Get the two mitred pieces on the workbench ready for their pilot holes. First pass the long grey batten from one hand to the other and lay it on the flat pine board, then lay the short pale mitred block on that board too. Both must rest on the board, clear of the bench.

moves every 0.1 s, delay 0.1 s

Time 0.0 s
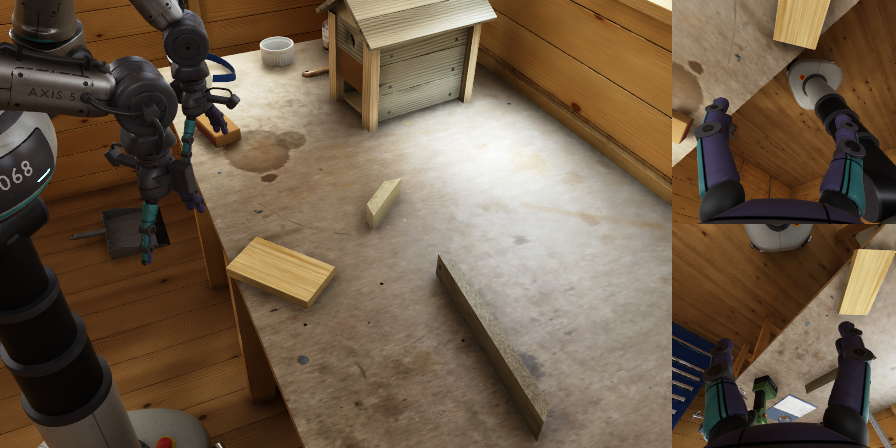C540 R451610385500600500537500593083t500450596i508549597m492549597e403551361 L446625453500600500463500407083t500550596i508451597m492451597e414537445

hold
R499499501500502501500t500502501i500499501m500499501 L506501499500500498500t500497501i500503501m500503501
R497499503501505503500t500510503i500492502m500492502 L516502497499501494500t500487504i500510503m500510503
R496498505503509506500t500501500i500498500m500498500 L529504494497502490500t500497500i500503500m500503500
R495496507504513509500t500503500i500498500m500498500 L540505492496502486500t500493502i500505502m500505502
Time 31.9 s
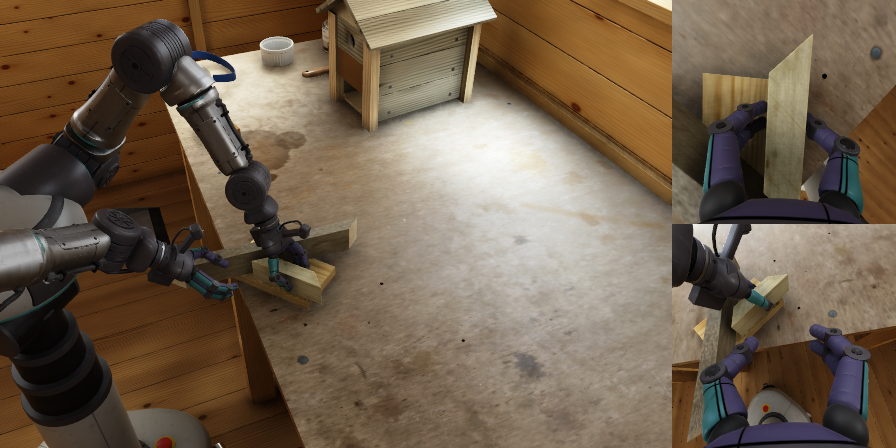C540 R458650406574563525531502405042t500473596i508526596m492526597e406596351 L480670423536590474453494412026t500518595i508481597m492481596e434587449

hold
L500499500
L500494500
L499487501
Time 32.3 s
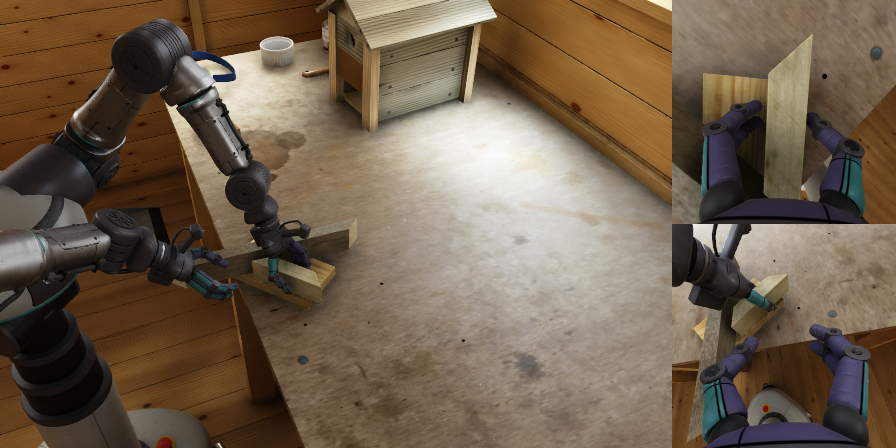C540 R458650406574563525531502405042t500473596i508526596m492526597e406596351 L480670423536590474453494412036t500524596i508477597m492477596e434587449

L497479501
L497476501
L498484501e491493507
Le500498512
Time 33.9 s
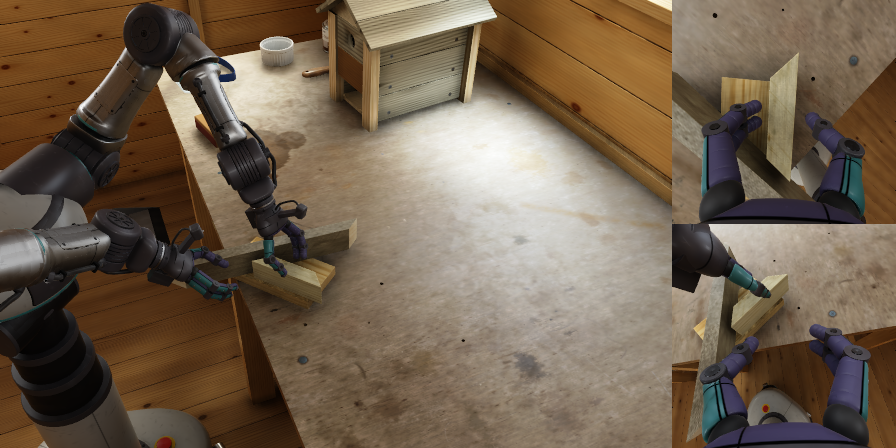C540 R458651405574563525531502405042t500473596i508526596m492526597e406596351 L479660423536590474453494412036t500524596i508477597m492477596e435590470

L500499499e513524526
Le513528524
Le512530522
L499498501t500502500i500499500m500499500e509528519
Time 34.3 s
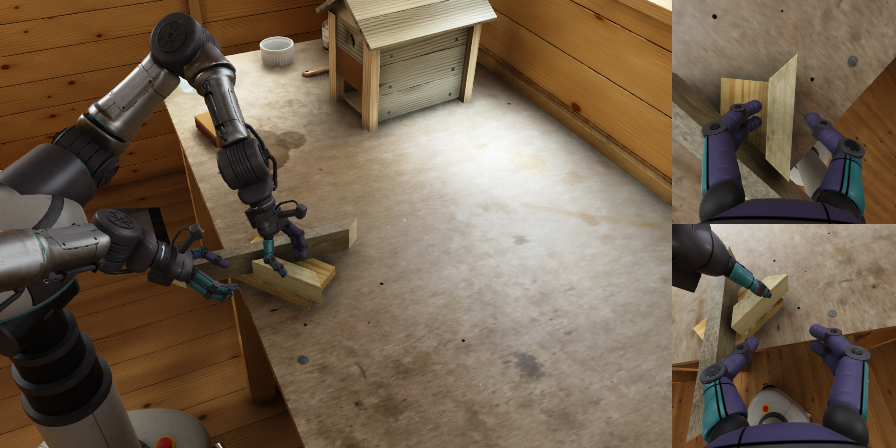C540 R458651405574563525531502405042t500473596i508526596m492526597e406596351 L479660423536590475453494412036t500524596i508477597m492477596e440602480

L493483503t500505500i500495500m500495500e499513517
L485467506t500509500i500492500m500492500e489498516
L477462509t500511500i500489500m500489500
L474466510500500500500i500491500
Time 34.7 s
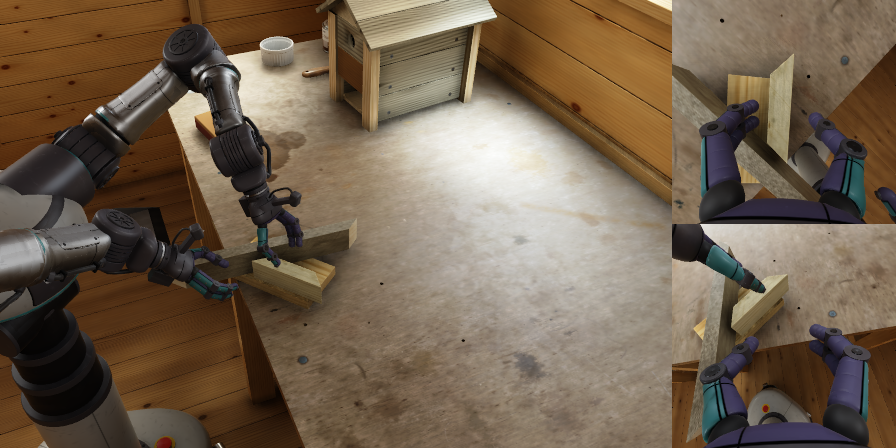C540 R458650405574563525531502405042t500473596i508526596m492526597e406596351 L475651425536590475453494412047t500530596i508471597m492471597e437604487

L478474509
L484483506
L491491503
hold
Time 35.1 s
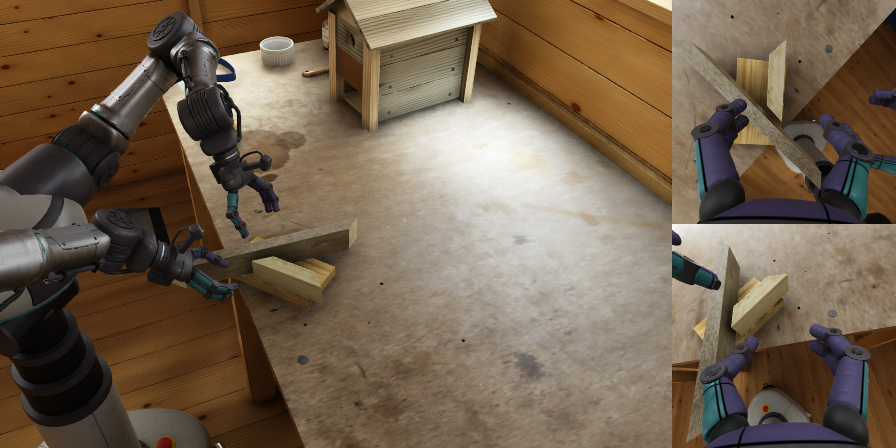C540 R458650406574563525531502405042t500473596i508526596m492526597e406596351 L467642428536590474453494412060t500536596i508464597m492465597e432602491

hold
hold
hold
hold
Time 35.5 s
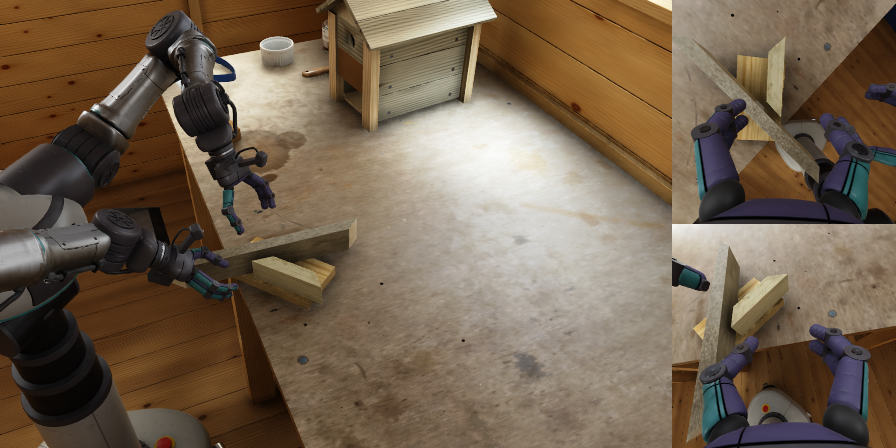C540 R458650405574563525531502405042t500473596i508526596m492526597e406596351 L466641428536590474453494412061t500536596i508464597m492465596e432602491

hold
hold
hold
hold
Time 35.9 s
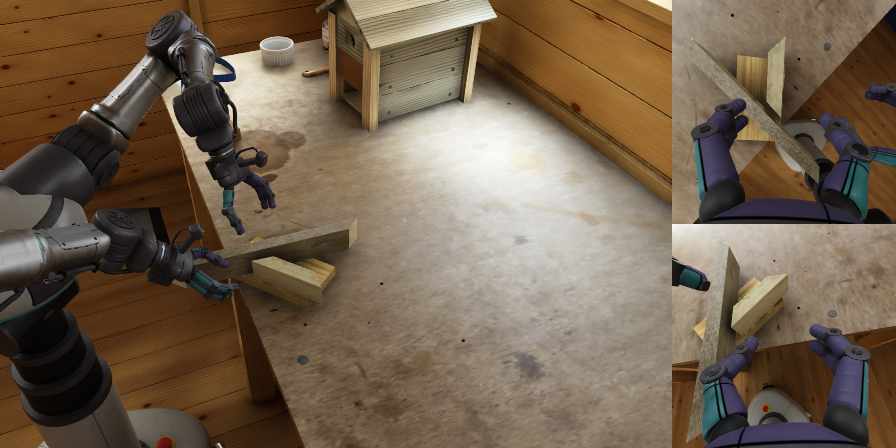C540 R458650406574563525531502405042t500473596i508526596m492526597e406596351 L466641428536590474453494412061t500536596i508464597m492465596e432602491

done
